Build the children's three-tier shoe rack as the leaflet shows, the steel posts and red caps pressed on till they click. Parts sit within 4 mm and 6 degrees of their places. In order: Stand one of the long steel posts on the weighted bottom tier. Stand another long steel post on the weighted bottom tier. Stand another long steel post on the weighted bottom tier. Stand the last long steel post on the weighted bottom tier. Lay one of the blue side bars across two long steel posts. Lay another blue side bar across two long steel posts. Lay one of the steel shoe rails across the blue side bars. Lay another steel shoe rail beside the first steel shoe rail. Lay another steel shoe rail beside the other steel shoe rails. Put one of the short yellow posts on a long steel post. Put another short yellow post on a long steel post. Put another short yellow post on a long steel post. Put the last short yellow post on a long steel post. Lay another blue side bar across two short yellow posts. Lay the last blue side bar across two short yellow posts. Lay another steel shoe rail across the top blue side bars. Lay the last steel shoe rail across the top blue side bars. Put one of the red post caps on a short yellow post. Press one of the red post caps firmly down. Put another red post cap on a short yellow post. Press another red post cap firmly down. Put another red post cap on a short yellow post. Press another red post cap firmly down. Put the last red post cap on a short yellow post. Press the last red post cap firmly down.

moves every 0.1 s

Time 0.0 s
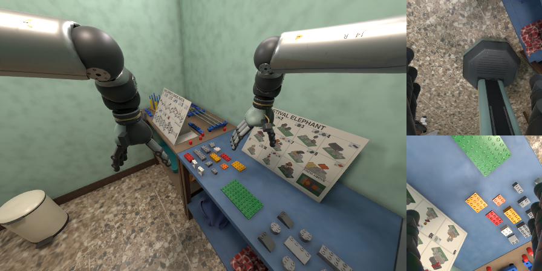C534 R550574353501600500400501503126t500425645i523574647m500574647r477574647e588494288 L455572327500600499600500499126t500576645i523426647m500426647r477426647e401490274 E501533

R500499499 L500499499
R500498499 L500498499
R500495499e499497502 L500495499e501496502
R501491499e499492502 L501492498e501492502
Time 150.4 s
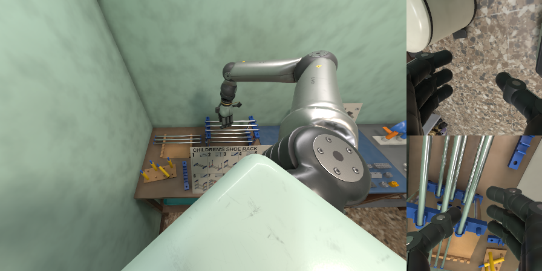C552 R530647391500600500539499408029t500476645i523522647m500522647r477523647e583546352 L481770133502591458526540588050t500534645i523467647m500467647r477467647e456633177 E459552

R449509469500499501500e471497513
R449509469500498501500
R450510469
R450509470499499500500
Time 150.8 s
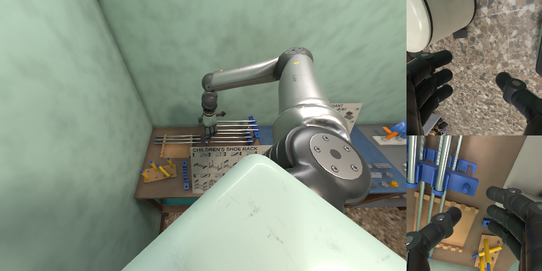C552 R508652379500600500541500409029t500476645i523522647m500522647r477523647e569546358 L482770133502591458526540588050t500534645i523467647m500467647r477467647e456633178 E459552

R448509470
R449510469500499501500e454503507
R450509469
R449509469500499500500
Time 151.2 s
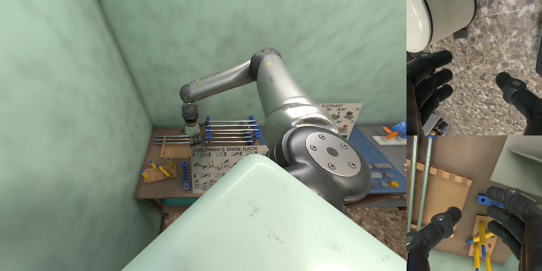C552 R485656366500600500542500409029t500476645i523522647m500522647r477523647e549548361 L482770133502591458526540588050t500534645i523467647m500467647r477467647e456633177 E459552

R450510469500499500500
R452510471
R455509473
R461509476500499500500
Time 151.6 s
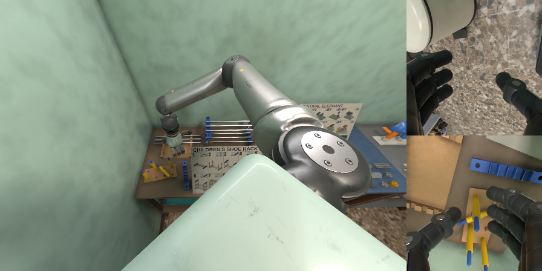C552 R466661355500600500543500410029t500476645i523522647m500522647r477523647e527553360 L482770133502591458526540588050t500534645i523467647m500467647r477467647e456633177 E459552

R468508480
R478507485e474505492
R486506491 Le500500501
R494504496
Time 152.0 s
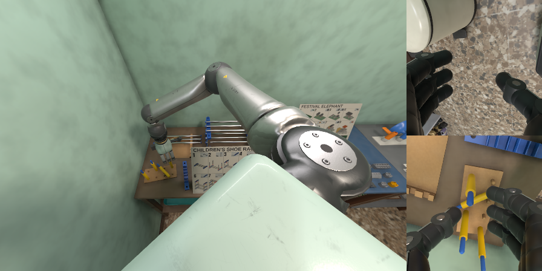C552 R453665348500600500543500410029t500476645i523522647m500522647r477523647e515556357 L482770133502591458526540588050t500534645i523467647m500467647r477467647e458633178 E459552

hold
hold
hold
R501499499
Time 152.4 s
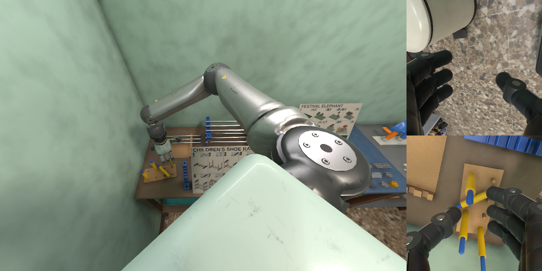C552 R452665347500600500543500410029t500476645i523522647m500522647r477523647e515556356 L482770133502591458526540588050t500534645i523467647m500467647r477467647e457633178 E459552

hold
hold
R502500500
hold
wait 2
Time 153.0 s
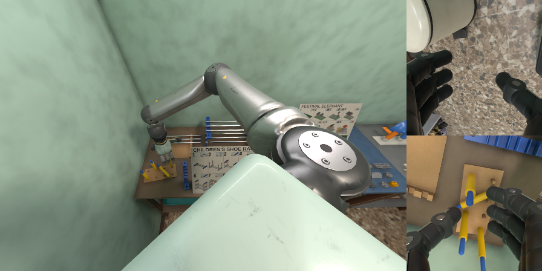C552 R453665348500600500543500410029t500476645i523522647m500522647r477523647e515556356 L482770133502591458526540588050t500534645i523467647m500467647r477467647e457633178 E459552

R501505502
R501512504
R501520504
R500524503
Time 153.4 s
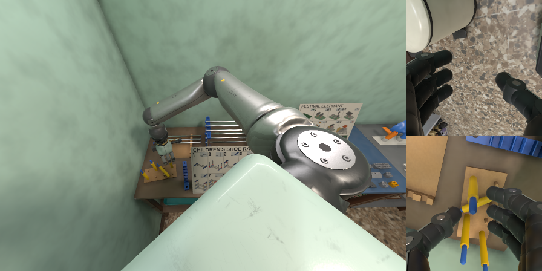C552 R453671349500600500543500410029t500476645i523522647m500522647r477523647e514559356 L482770133502591458526540588050t500534645i523467647m500467647r477467647e457633178 E459552

R501523500
R500518499
R501512499
R501508499
